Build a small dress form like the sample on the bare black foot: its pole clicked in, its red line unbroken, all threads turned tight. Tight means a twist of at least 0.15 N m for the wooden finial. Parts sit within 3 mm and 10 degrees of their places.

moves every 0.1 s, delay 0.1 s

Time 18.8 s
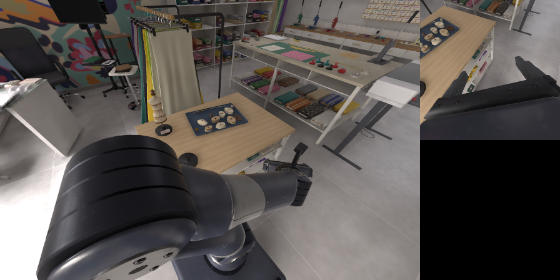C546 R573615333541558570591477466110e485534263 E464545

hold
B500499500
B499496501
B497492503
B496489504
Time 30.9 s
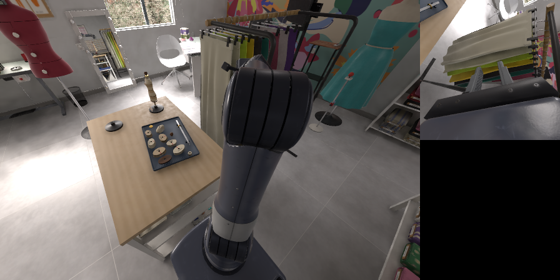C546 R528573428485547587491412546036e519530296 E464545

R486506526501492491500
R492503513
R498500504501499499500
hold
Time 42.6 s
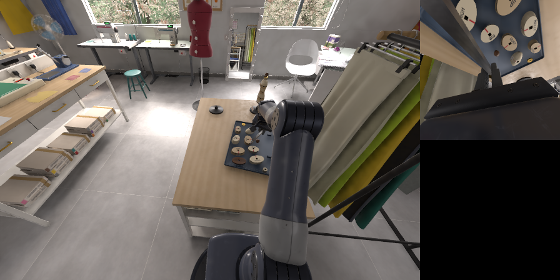C546 R572649409518596522422500563010e551555321 E506545

R460486468489512510500
R460487468490512510500
R459487467490512510500
R459487467490512511500
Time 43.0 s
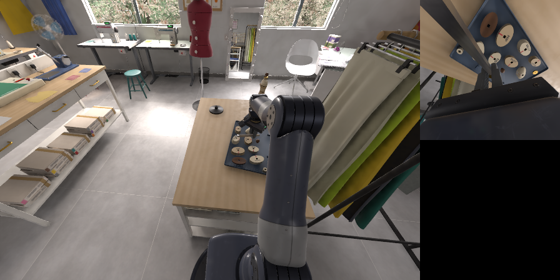C546 R554644396506600505435500576010e546550316 E506545

R458487468491512512500
R458488468492512512500
R458488468492512512500
R458489468493512513500
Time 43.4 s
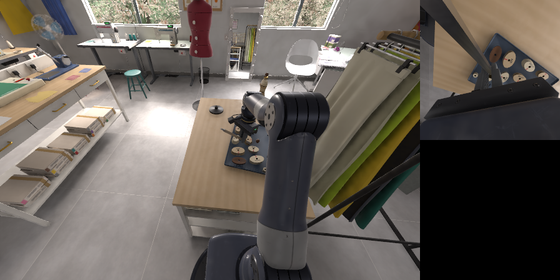C546 R539639384491600495448500585010e543545309 E506545

R457489468493512513500
R458488469494512513500
R457488470495512514500
R457489470495512514500
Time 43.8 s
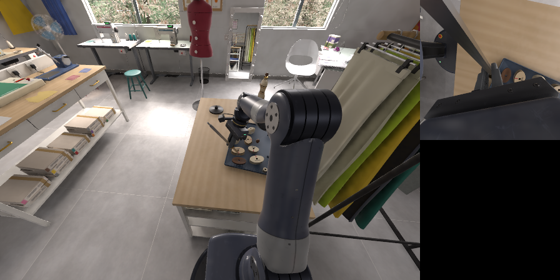C546 R520635370471595489464500593010e540539300 E506545

R458489470496512514500
R458489470497512514500
R459489471497511514500
R458489472497512514500
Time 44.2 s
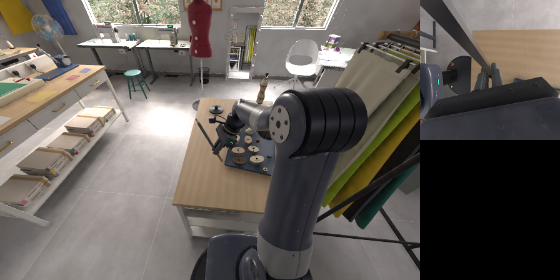C546 R501630358451587491482500598010e539534290 E506545

R458489472498512514500
R458489471499512514500
R459489472500512514500
R459490472501510512500
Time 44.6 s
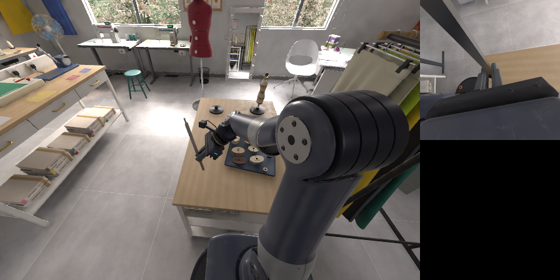C546 R483626345434575500500500600010e537530278 E506545

R461491472501507509500
R467492475500504506500
R476494481
R487497490
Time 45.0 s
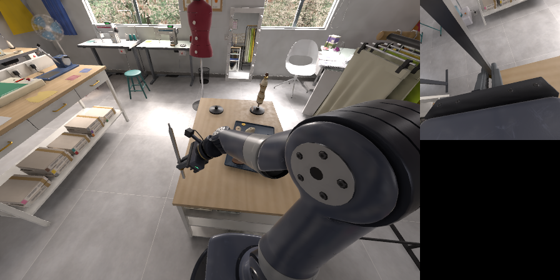C546 R467623334426567507509500600010e537529271 E506545

R497498497
hold
hold
hold
